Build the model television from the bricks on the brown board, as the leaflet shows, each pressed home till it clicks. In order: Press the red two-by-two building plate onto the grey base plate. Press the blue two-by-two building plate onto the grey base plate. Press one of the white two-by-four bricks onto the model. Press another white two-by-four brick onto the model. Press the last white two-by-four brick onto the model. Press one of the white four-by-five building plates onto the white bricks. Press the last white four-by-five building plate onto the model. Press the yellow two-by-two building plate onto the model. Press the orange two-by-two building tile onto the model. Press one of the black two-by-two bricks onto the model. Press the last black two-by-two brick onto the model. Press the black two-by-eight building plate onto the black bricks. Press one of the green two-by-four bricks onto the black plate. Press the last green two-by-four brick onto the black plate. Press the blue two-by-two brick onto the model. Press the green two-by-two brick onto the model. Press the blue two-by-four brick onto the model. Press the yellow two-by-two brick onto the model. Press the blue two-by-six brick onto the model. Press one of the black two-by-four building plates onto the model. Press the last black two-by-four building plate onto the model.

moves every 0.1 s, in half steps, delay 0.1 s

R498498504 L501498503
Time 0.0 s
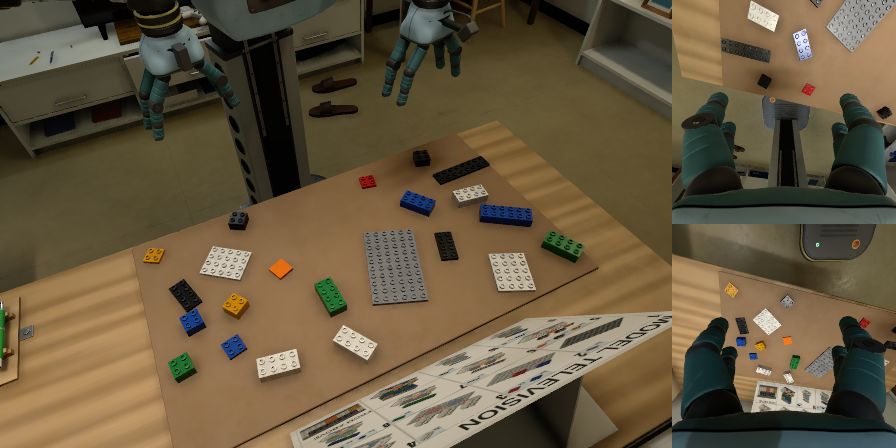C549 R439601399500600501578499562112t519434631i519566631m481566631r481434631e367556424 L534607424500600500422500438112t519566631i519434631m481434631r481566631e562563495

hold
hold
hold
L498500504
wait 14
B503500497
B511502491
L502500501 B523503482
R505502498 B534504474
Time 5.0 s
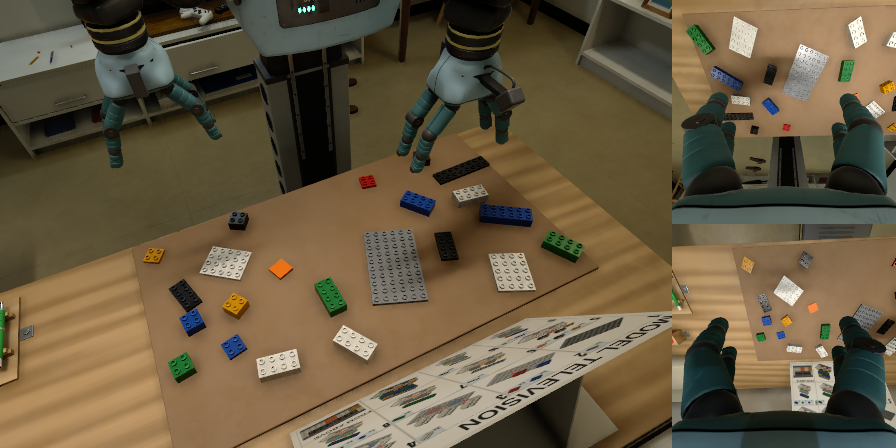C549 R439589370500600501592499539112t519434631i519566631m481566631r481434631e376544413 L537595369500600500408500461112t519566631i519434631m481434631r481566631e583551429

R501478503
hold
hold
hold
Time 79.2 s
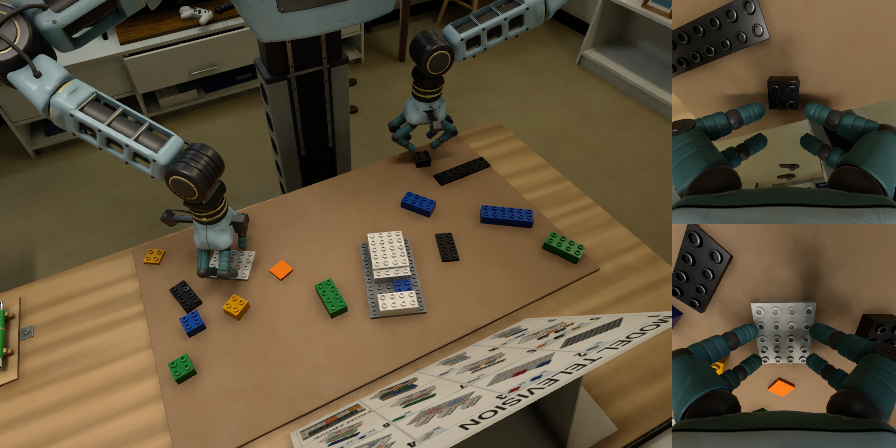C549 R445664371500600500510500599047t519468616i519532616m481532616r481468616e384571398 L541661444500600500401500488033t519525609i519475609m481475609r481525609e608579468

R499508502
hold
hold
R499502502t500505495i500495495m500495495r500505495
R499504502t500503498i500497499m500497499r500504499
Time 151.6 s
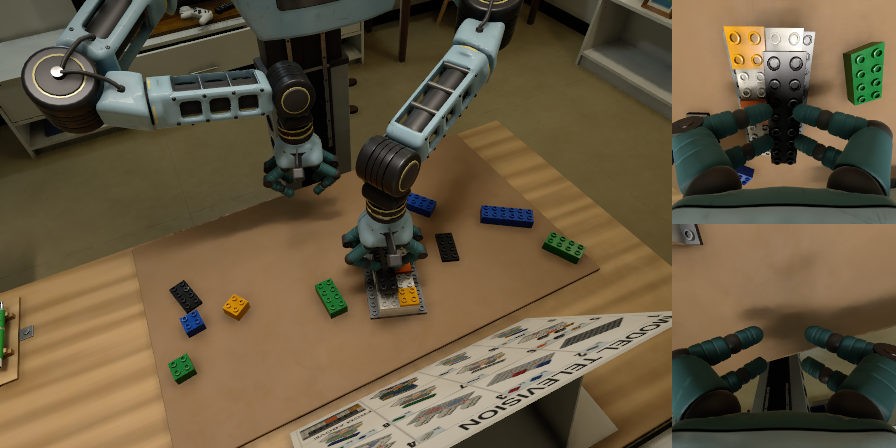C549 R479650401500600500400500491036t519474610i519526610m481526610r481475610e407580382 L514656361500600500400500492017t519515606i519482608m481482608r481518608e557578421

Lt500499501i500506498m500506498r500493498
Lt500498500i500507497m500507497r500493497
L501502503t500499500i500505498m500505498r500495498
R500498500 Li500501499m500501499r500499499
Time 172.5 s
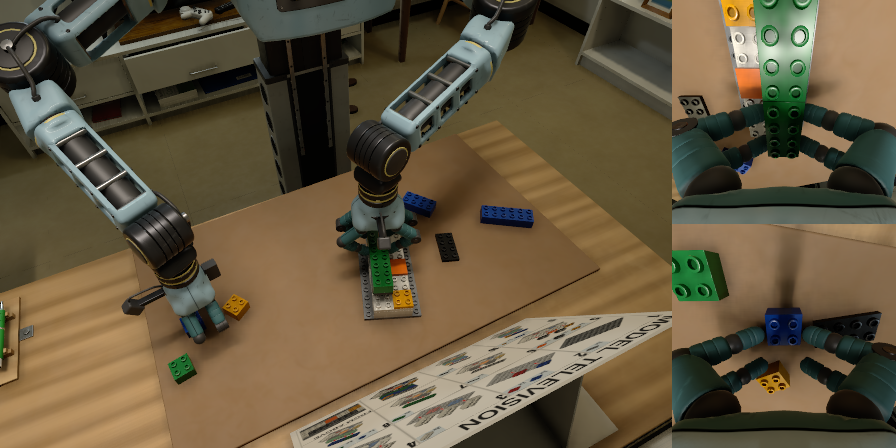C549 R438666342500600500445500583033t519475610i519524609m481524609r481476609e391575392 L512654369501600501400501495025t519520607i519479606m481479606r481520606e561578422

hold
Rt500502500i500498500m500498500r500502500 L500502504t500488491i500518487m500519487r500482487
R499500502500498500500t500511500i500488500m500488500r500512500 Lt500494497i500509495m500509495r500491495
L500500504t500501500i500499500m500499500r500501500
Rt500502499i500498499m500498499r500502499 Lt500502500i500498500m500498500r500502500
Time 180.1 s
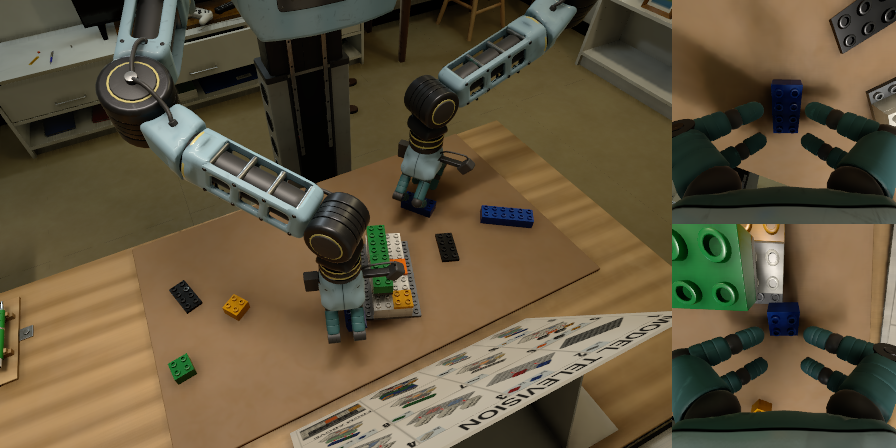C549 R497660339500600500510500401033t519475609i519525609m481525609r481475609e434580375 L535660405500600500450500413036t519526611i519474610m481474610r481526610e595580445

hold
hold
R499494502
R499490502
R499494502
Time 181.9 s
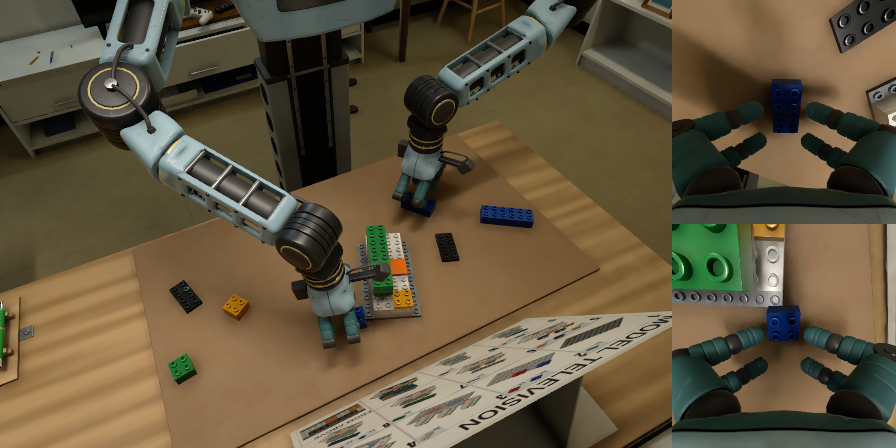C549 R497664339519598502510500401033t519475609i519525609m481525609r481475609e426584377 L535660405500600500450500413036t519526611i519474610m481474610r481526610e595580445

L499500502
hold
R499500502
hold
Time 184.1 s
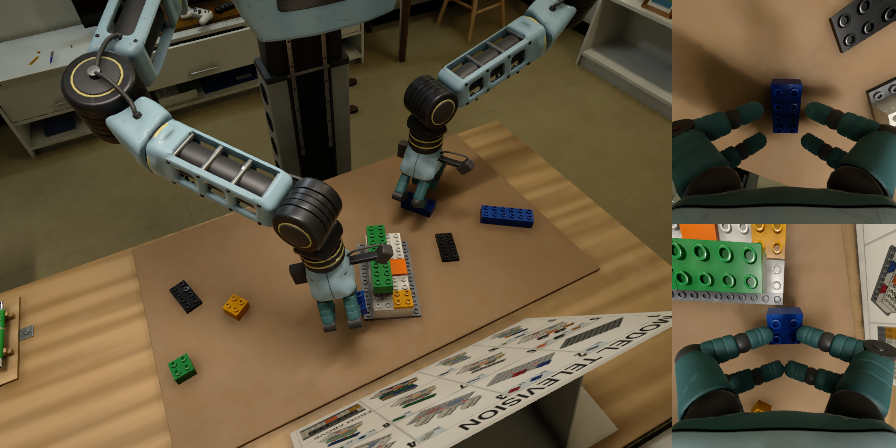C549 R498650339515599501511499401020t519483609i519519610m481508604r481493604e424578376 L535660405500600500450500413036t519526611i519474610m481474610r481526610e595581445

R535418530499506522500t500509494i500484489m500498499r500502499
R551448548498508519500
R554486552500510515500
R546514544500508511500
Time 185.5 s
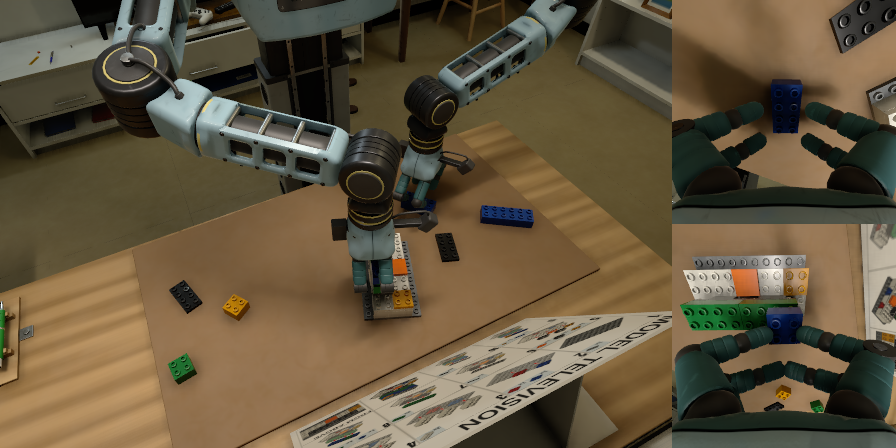C549 R508643348500600500505500400020t519483609i519519610m481507603r481494603e436574373 L535660405500600500450500413036t519526611i519474610m481474610r481526610e595581445

R502504505489498500500
R502504505
R500504504
R499504502
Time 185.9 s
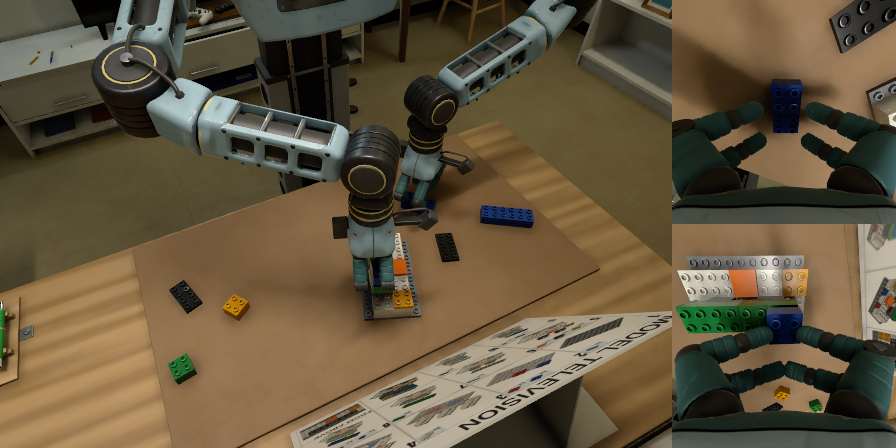C549 R509644349500600496505496400020t519483609i519519610m481507603r481494603e436574373 L535660405500600500450500413036t519526611i519474610m481474610r481526610e595581445

R499506502t500509495i500484488
R499508502
R499508502
R499510502
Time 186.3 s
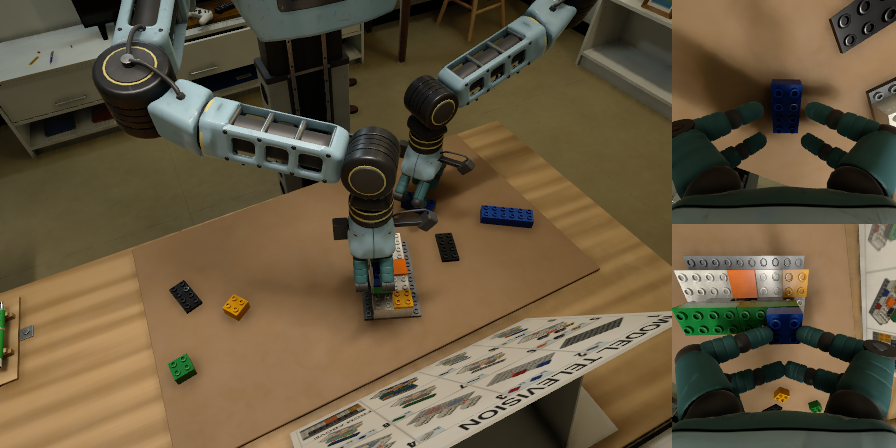C549 R509645349500600495505495400020t519483609i519519610m481507603r481494603e436575373 L535660405500600500450500413036t519526611i519474610m481474610r481526610e595580445

R499514502
R499518502
R499522502
R499522502
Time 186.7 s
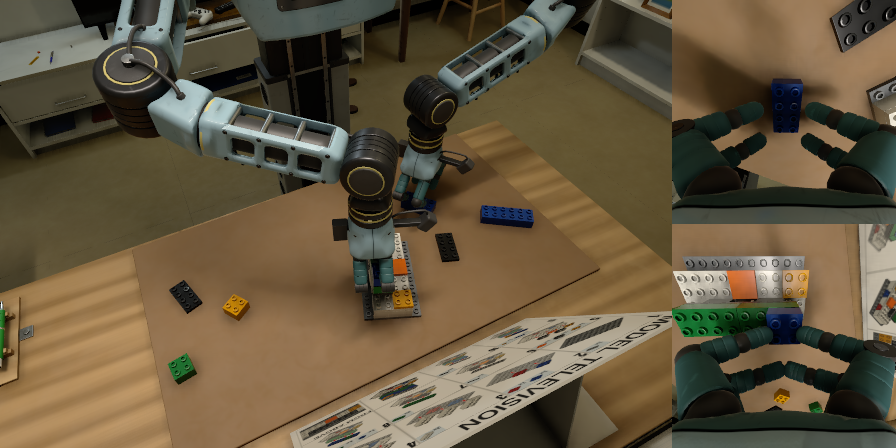C549 R509646349501600495505495400020t519483609i519519610m481507603r481494603e436575374 L535660405500600500450500413036t519526611i519474610m481474610r481526610e595581445

R499524502
R497526501t500509495i500484490
R498530499 L501500498
R498534499
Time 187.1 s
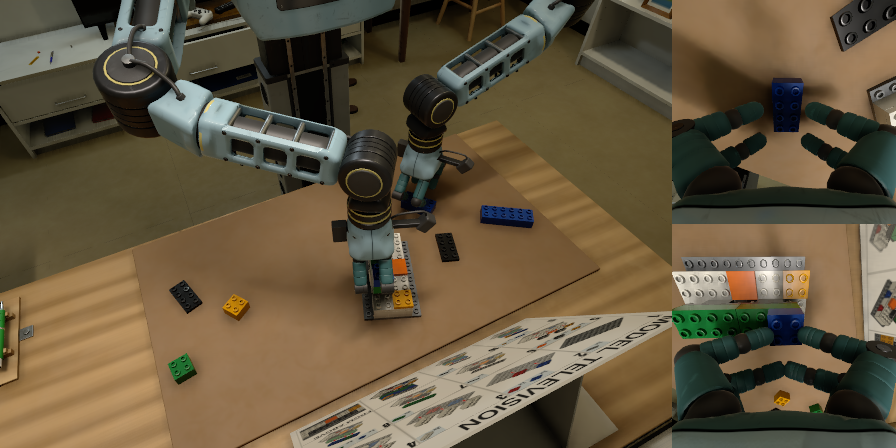C549 R509646349502600495505495400020t519484607i519520608m481507603r481494603e436576374 L535660405500600500450500413036t519526611i519474610m481474610r481526610e595581445

R498536499
R498540499
R498544499
R501502498500500504500
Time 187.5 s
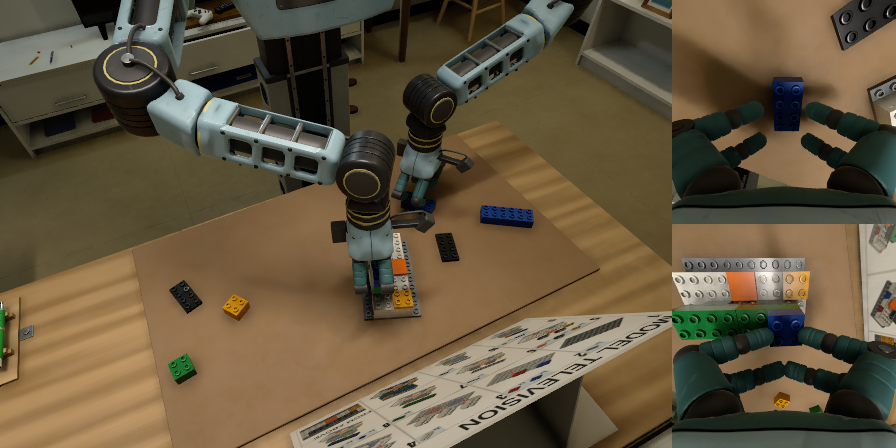C549 R509646349503600494505494400020t519484607i519520608m481507603r481494603e436576374 L535660406500600500450500413036t519526611i519474610m481474610r481526610e595581445

R502504494500500500500
hold
R502506496500500500500
R503506499
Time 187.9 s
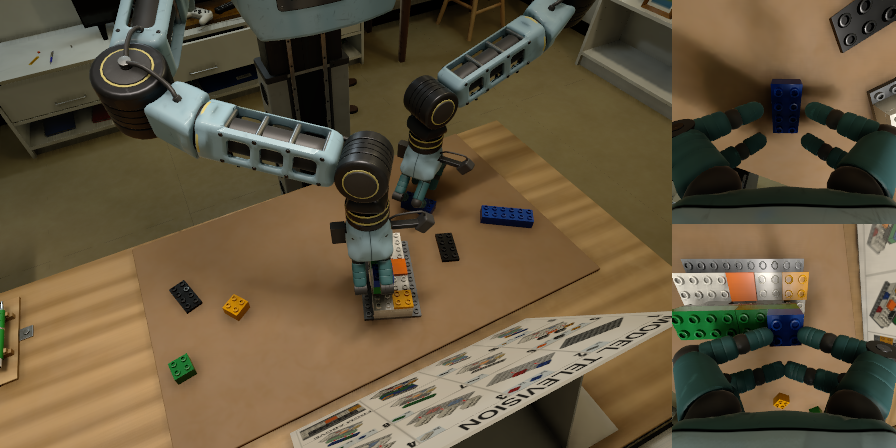C549 R509646348505600495506494400020t519483607i519519609m481507603r481494603e435576374 L535660405500600500450500413036t519526611i519474610m481474610r481526610e595581445

hold
hold
Rt500508496i500487492
R503504499t500503499i500494498m500499500r500501500
Rt500499500i500501500m500501500r500499500
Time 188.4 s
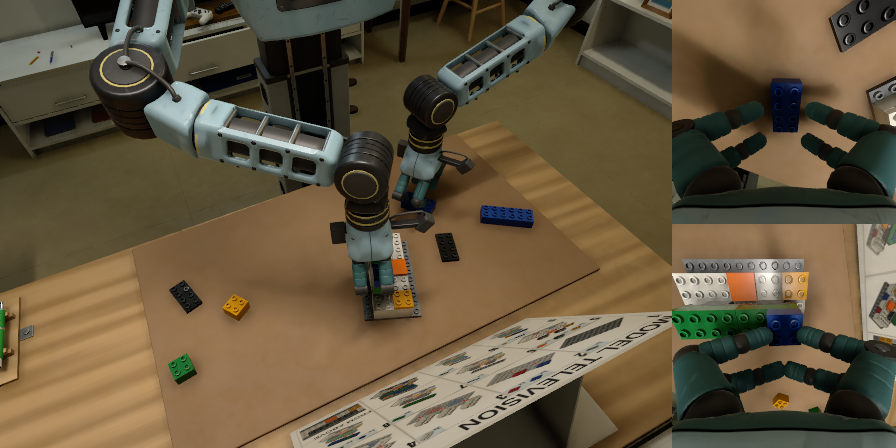C549 R509646348504600495506495400020t519483608i519519609m481507604r481494604e435576374 L535660405500600500450500413036t519526611i519474610m481474610r481526610e595581445

R503502499t500497500i500503500m500503500r500497500
R503496499t500495500i500506500m500505500r500495500
R498484499t500492503i500508502m500513503r500486503
R486468498499506502500t500492503i500504500m500513504r500486504 L499500502
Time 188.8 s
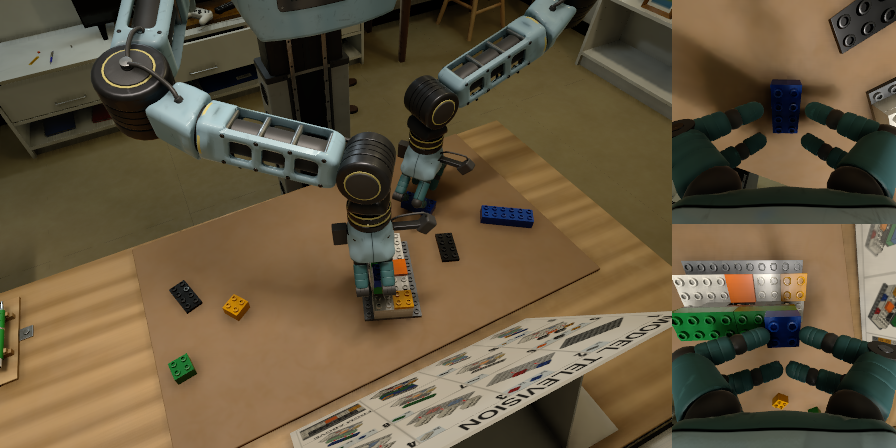C549 R509646348504600495506495400029t519478608i519523609m481512604r481489604e435576374 L535660405500600500450500413036t519526611i519474610m481474610r481526610e595581445

R468456493500512500500t500497501m500512504r500488504
R435466483502524501500m500507503r500493503
R406484470503536499500m500504502r500496502
R381506462504546500500
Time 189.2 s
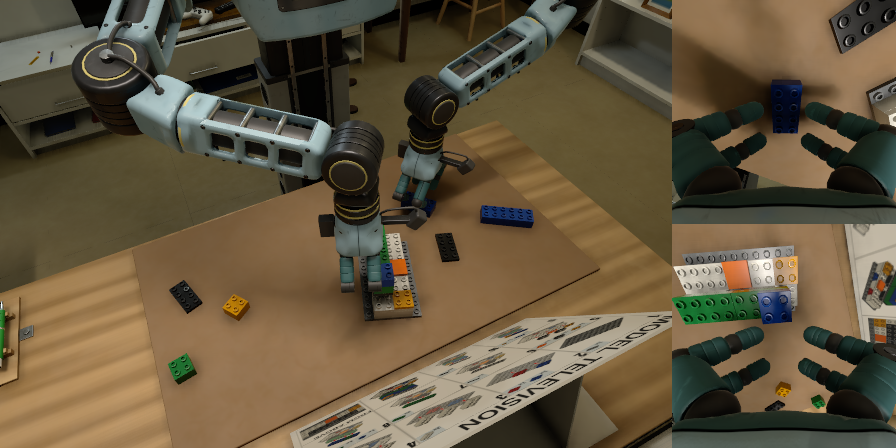C549 R501640345503600495494495400034t519475609i519525609m481523608r481477608e427573374 L535660405500600500450500413036t519526611i519474610m481474610r481526610e595581445

R366524457504550500500
R360532457504554500500
R358536456504554502500
R359536454504554502500
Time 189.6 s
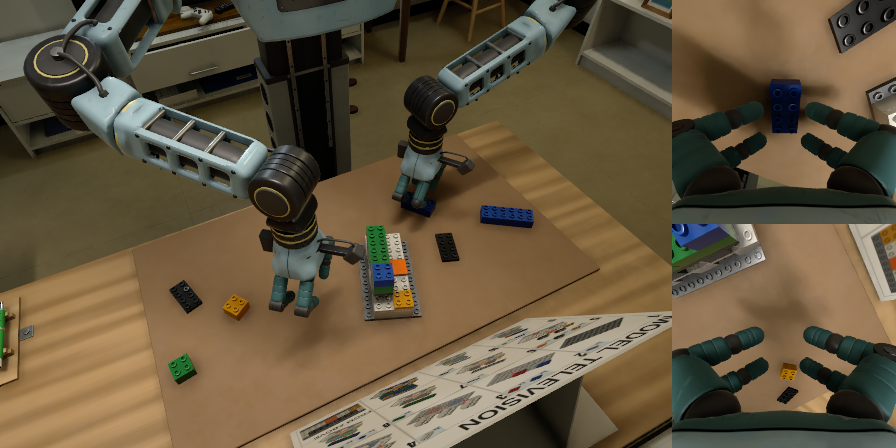C549 R479645339503600497466498406033t519475609i519525609m481524609r481476609e412573378 L535660405500600500450500413036t519526611i519474610m481474610r481526610e595581445

R359538454504554502500
R359538454504554502500
R360538457504554502500
R363536458503552503500
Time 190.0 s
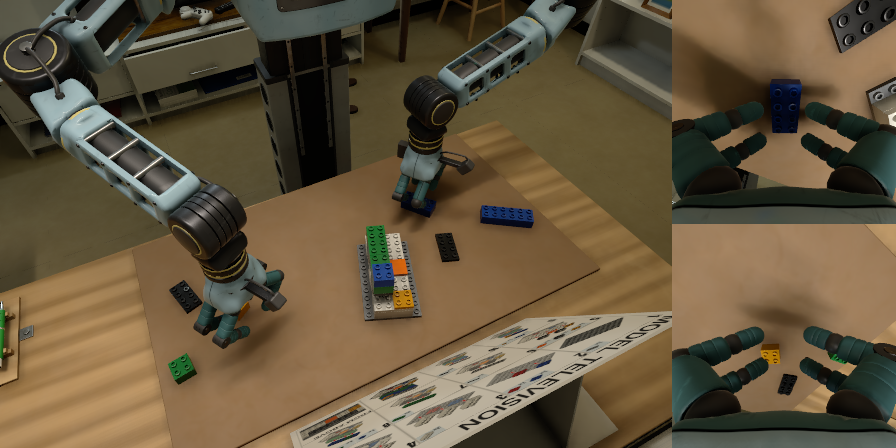C549 R456651331502600499439500421033t519475609i519525609m481524609r481476609e402573383 L535660405500600500450500413036t519526611i519474610m481474610r481526610e595581445

R370536459501550503500
R387534464501544503500
R408532471501536503500
R438528482499524502500
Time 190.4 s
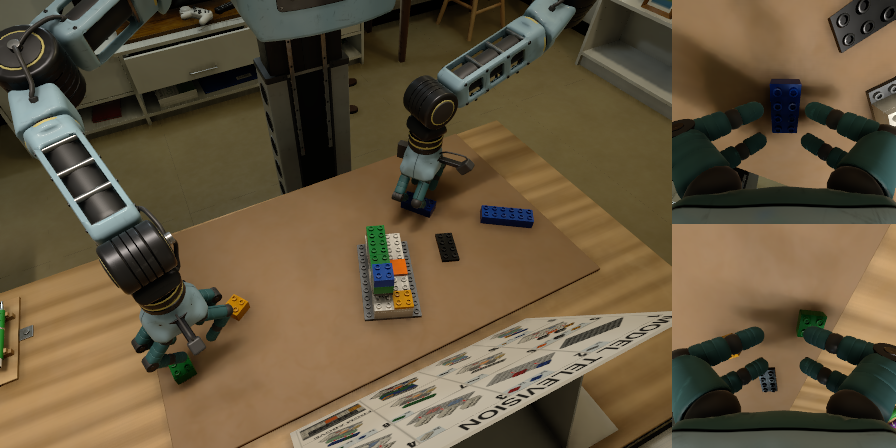C549 R436657325501600500421501439033t519475609i519525609m481524609r481476609e398574386 L535660405500600500450500413036t519526611i519474610m481474610r481526610e595581445

R463524490499514502500
R482516497
hold
R499502502
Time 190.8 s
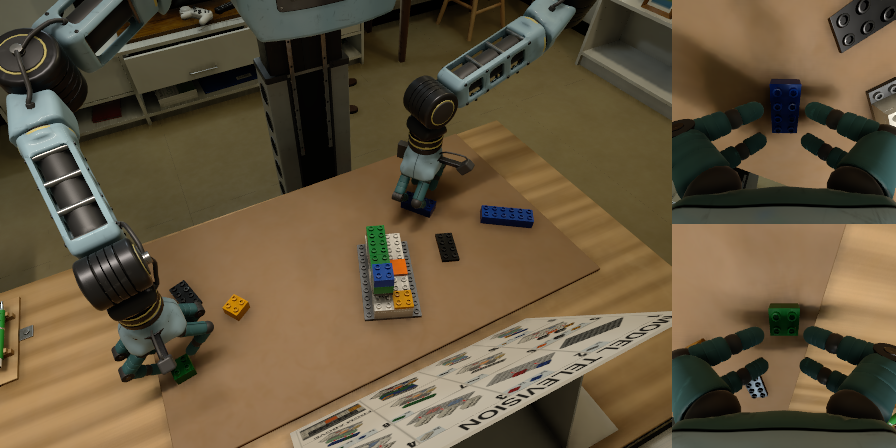C549 R431661324500600500417500444033t519475609i519525609m481524609r481476609e398575386 L535660405500600500450500413036t519526611i519474610m481474610r481526610e595581445

hold
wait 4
R503496503
hold
hold
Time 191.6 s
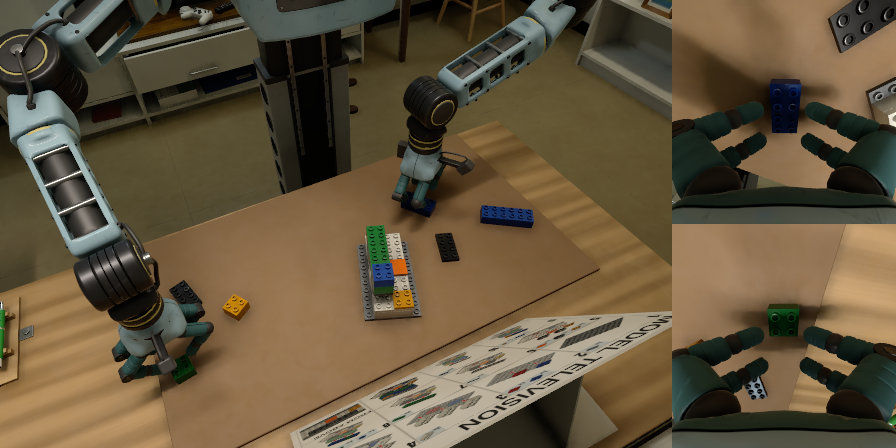C549 R431661324500600500417500444033t519475609i519525609m481524609r481476609e398575386 L535660405500600500450500413036t519526611i519474610m481474610r481526610e595581445

R501498503
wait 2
R501506503
R501512503
R501518503
R501520503
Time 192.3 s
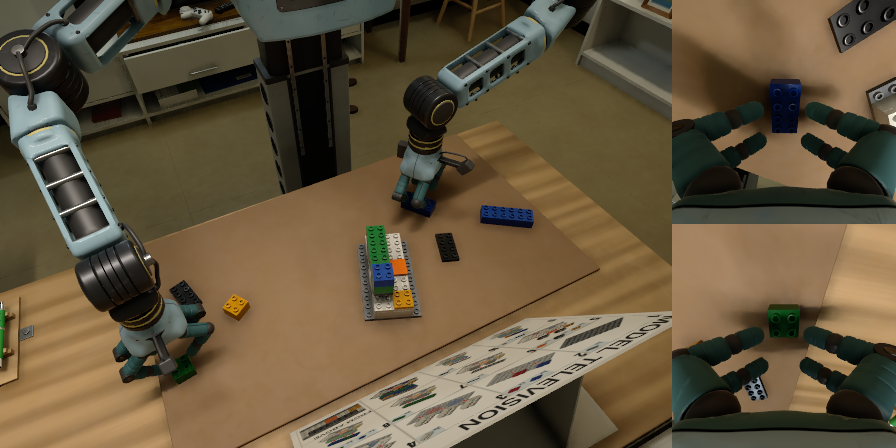C549 R432662324500600500417500444033t519475609i519525609m481524609r481476609e398576386 L535660405500600500450500413036t519526611i519474610m481474610r481526610e595581445

R500518504
R500512504
hold
hold
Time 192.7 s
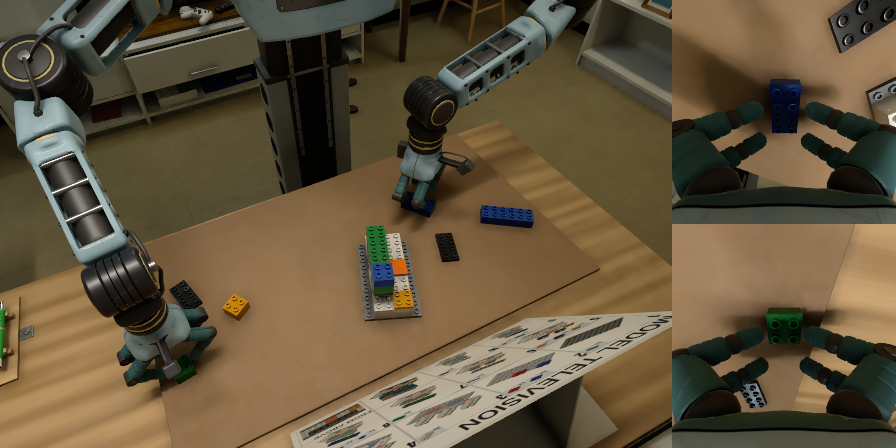C549 R432665324500600500417500444033t519475609i519525609m481524609r481476609e399577386 L535660405500600500450500413036t519526611i519474610m481474610r481526610e595581445

hold
hold
R502500501t500512500i500488500m500489500r500511500
R502502501500502500500t500502499i500497499m500498499r500502499
Rt500504498i500493497m500493497r500507497
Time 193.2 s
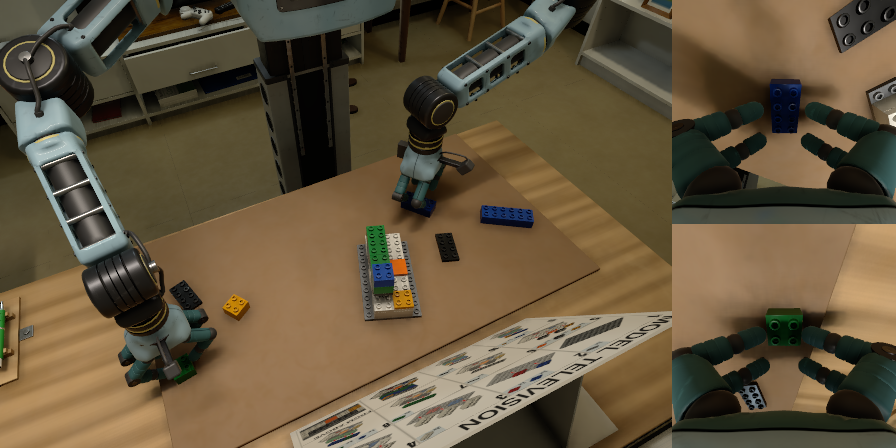C549 R432665324500600500417500444023t519481609i519520609m481519609r481481609e399577386 L535660405500600500450500413036t519526611i519474610m481474610r481526610e595581445

Rt500499500i500501500m500495500r500505500
Rt500500501m500496501r500504501
Rt500499501i500501501m500497501r500503501
Rt500501500i500499500
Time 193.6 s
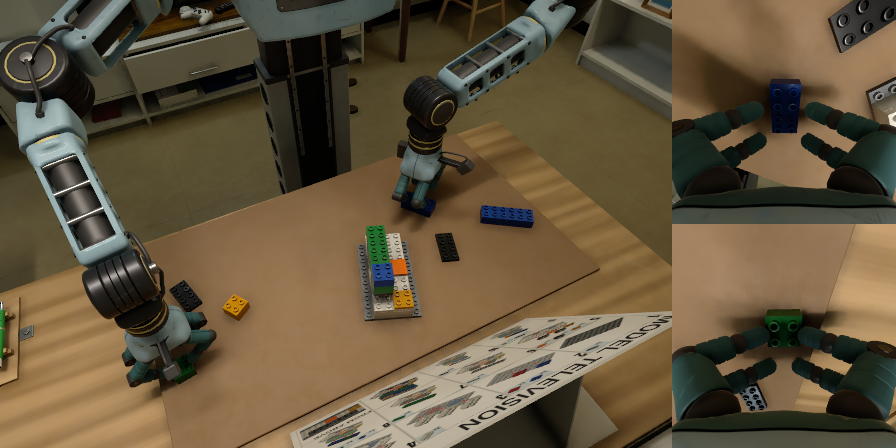C549 R432666324500600500417500445024t519480609i519520608m481515609r481485609e400577385 L535660405500600500450500413036t519526611i519474610m481474610r481526610e595581445

R501498503t500503498i500496498m500497498r500503498
R501490503m500498498r500502498
R505478504t500503499i500495499m500497498r500503498
R520464513498504499500t500502500i500496499
R541450522498508499500t500503499m500498499r500502499
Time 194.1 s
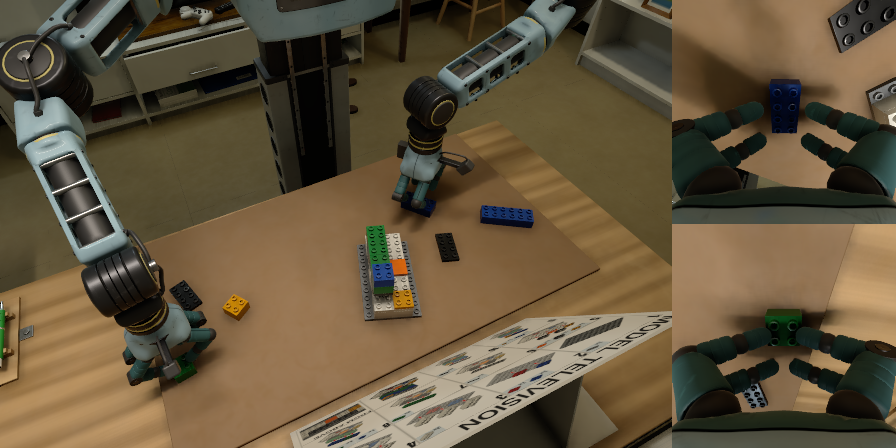C549 R433663324500600500416500445020t519481608i519518608m481512607r481488607e398576386 L535661405500600500450500413036t519526611i519474610m481474610r481526610e595581445

R570444539500514500500t500504498i500495497m500497499r500503499
R597442553500518500500i500494497m500497499r500503499e507480488
R617442562502522501500t500505498i500493497m500497499r500503499
R628444566502524501500i500492496m500497499r500503499
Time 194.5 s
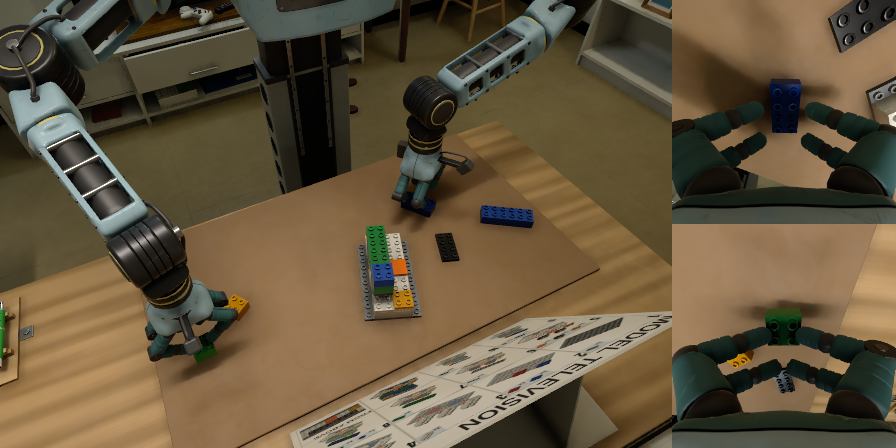C549 R446654331500600499412500453020t519482608i519518608m481509606r481491606e398573385 L535660405500600500450500413036t519526611i519474610m481474610r481526610e595581445

R633446571502524501500t500506497i500491495m500497498r500503498
R635446572500526500500t500507496i500489494m500497498r500503498
R636444572500526500500
R636446572501526498500t500508496i500488493m500497499r500503499
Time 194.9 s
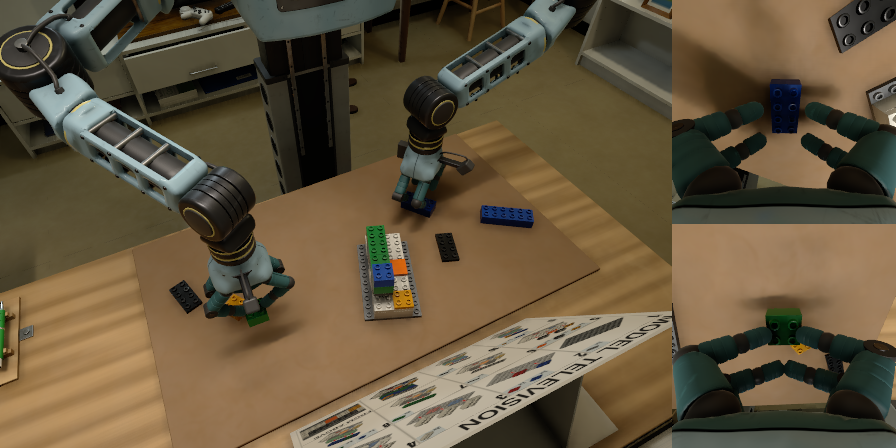C549 R468645341499600499406499466020t519482609i519518609m481507604r481493605e405573381 L535660405500600500450500413036t519526611i519474610m481474610r481526610e595581445

R636444572501526498500i500487491m500497498r500503498
R636446572501526498500
R636446572502526501500t500509495i500486490m500496498r500504498
R635452572502526501500
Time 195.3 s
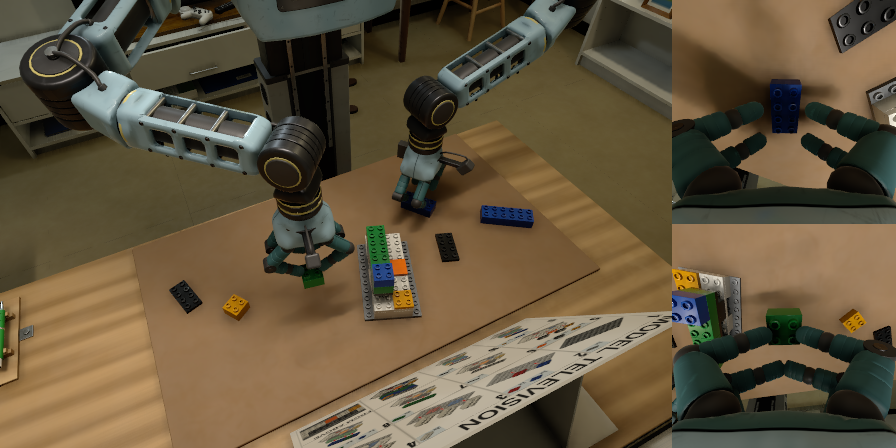C549 R491637352500600500402500480020t519482609i519518609m481506604r481494604e418573376 L535660405500600500450500413036t519526611i519474610m481474610r481526610e595581445

R627474568501524498500
R614500563501522498500
R582532547501516498500
R548552530
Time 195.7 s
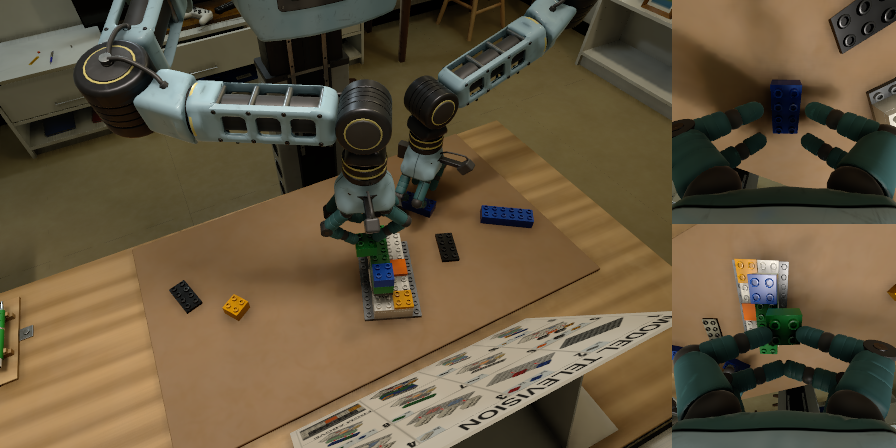C549 R510635362499600500400499493020t519482609i519518609m481506605r481494605e434575374 L535661405500600500450500413036t519526611i519474610m481474610r481526610e595581445

R520552513
R506540507
R501522503
R499510502498500499500
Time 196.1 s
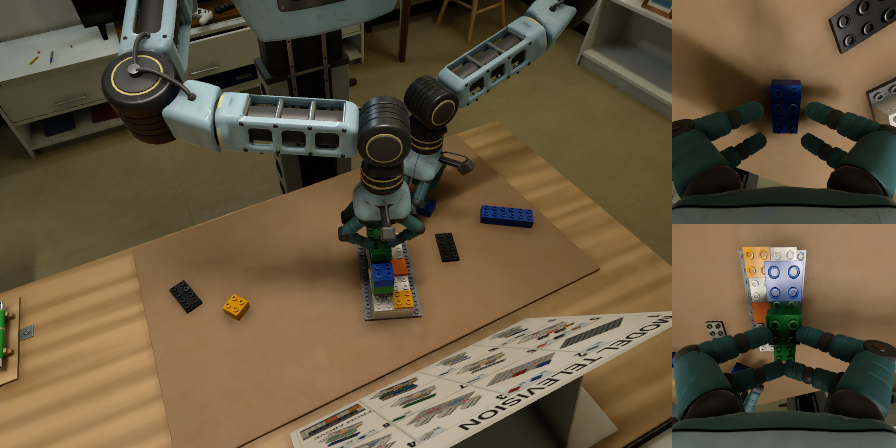C549 R513642363500600501400500494020t519482609i519518609m481506605r481494605e437578374 L535660405500600500450500413036t519526611i519474610m481474610r481526610e595581445

hold
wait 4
R497500501
hold
hold
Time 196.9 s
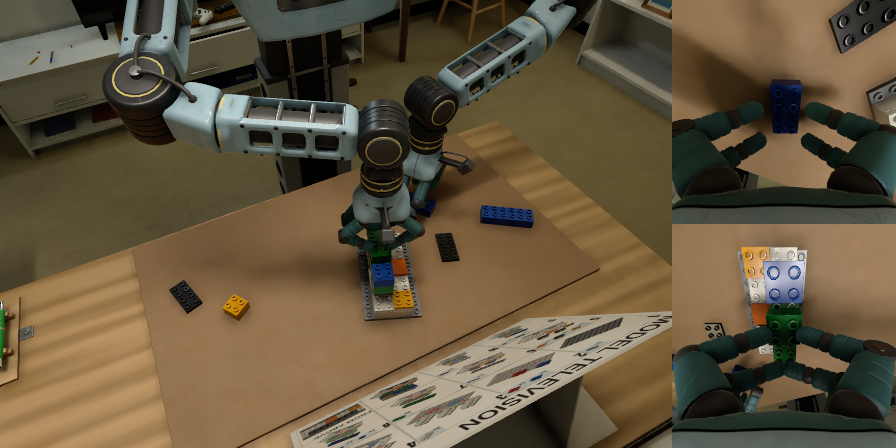C549 R513643363500600500400500494020t519482609i519518609m481506605r481494605e437579375 L535661405500600500450500413036t519526611i519474610m481474610r481526610e595581445

hold
Lt500501501i500498502m500498502r500502502
R499500497501500503500 L499502502
R499500493500500504500 L500506500t500501501
R500502491499500506500 L500510500
R499504493500500504500 L501512498
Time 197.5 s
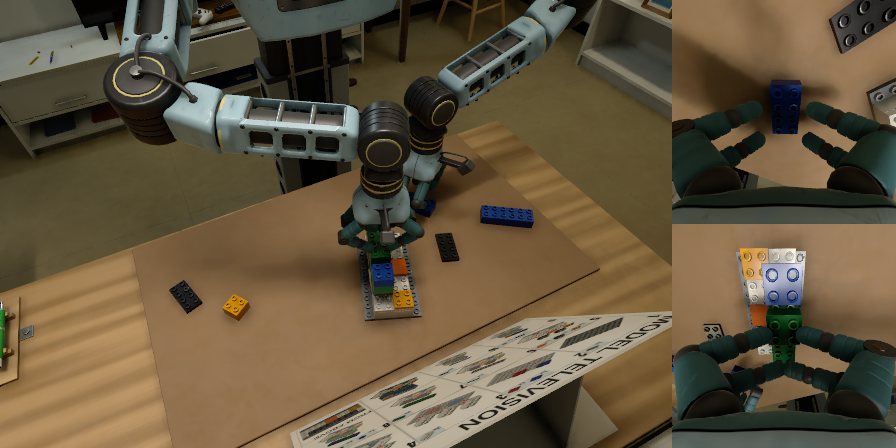C549 R513643362499600500400499494020t519482609i519518609m481506605r481494605e438579375 L535661405500600500450500413039t519527612i519473612m481472612r481527612e595581445

R500504496 L500512500
R498504499 L500514500
R499506502 L500514500
R499508502 L500514500
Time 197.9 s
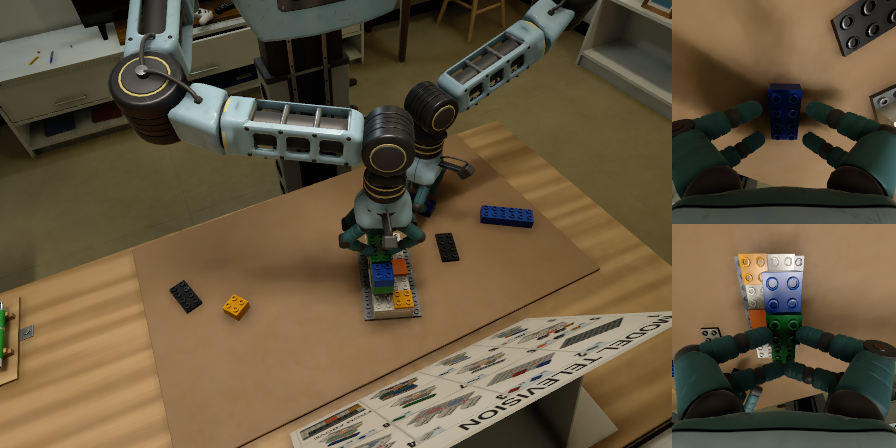C549 R513644361497600501400497494020t519482609i519518609m481506605r481494605e439579375 L535663404500600500450500413039t519527612i519472612m481472612r481527612e594582445

R499508502 L499514502
R499512502 L499514502
R499514502 L500514500
R499518502 L500512500
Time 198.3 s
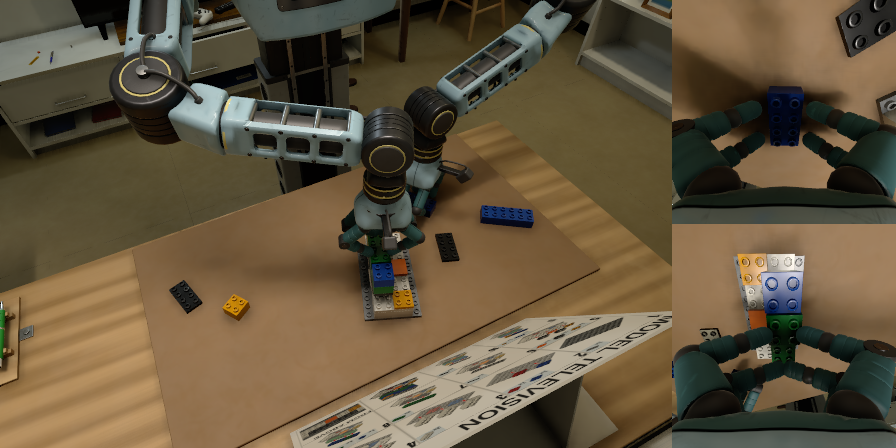C549 R513645361497600500400497494020t519483608i519519609m481506605r481494605e439579375 L535666404500600500450500413039t519527612i519472612m481472612r481527612e594583445

R499522502 L500510500
R497522501t500507496i500485489 L500508500
R497522503t500508495i500485491
R497524503
